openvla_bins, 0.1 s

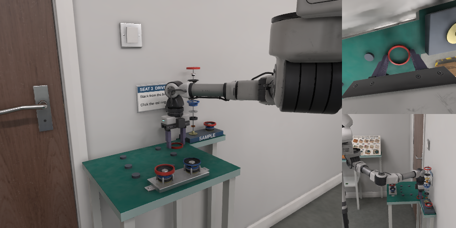R 20 122 1008, 2 97 22, 83 -14 54, 58. Base. Camera 354, -2 -98 -22

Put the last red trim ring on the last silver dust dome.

128 124 126 128 128 128 128 128 128 128
